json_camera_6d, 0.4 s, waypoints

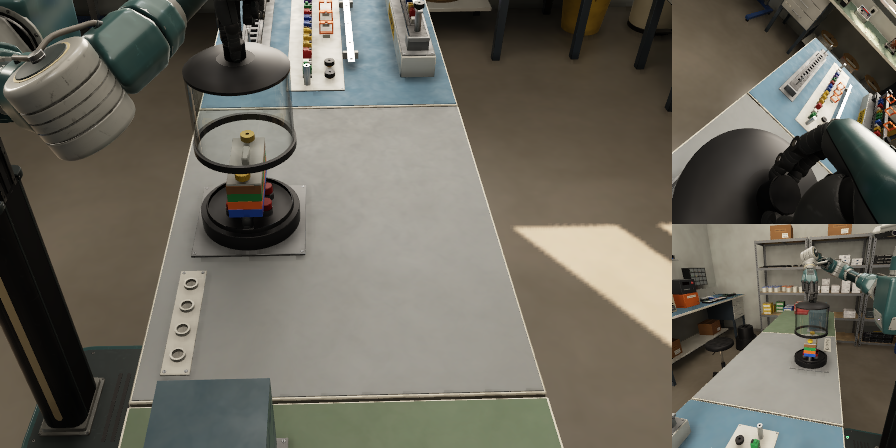R -157 -273 1073, 0 76 64, -20 -63 75, 25, tips 14 26 124, 24 65 126, 6 67 125, -10 43 56, -22 42 51. Base. Camera 832, 0 -76 -65
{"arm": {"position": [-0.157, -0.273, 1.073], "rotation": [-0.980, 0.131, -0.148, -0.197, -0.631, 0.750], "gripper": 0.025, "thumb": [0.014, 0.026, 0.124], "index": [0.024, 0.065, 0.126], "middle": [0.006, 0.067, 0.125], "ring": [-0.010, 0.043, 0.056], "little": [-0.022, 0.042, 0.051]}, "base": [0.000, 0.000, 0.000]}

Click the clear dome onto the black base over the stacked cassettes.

{"arm": {"position": [-0.159, -0.223, 1.116], "rotation": [-0.984, 0.119, -0.135, -0.180, -0.634, 0.752], "gripper": 0.011, "thumb": [0.018, 0.052, 0.114], "index": [0.021, 0.048, 0.121], "middle": [0.006, 0.054, 0.120], "ring": [-0.010, 0.043, 0.056], "little": [-0.022, 0.042, 0.051]}, "base": [0.000, 0.000, 0.000]}
